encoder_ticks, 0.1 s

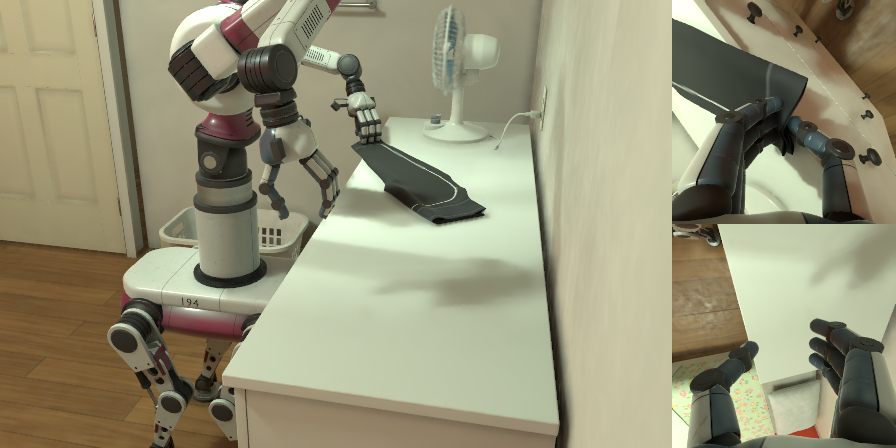R joints 139 -7 -71 125 77 -64 -110, 388 -504 976, 24 0 -97, 97 -1 24, 59, tips 0 -40 145, 23 38 147, 0 38 147, -23 38 147. L joints 112 125 60 125 -79 -57 -60, 318 450 817, 34 -42 -84, -52 66 -54, 10, tips 0 13 145, 23 -10 147, 0 -14 147, -23 -14 147. Torso joints 163. Camera 682 -1517 1400, -21 89 -40, 97 23 0
3634,1964,1240,3474,2925,1321,792,59,0,-40,145,23,38,147,0,38,147,-23,38,147,3322,3467,2729,3466,1147,1404,1369,10,0,13,145,23,-10,147,0,-14,147,-23,-14,147,163

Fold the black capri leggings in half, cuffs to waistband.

3634,1964,1241,3474,2925,1321,792,60,0,-40,145,23,38,147,0,38,147,-23,38,147,3301,3446,2755,3490,1102,1391,1434,0,0,8,145,23,-4,147,0,-7,146,-23,-9,147,163
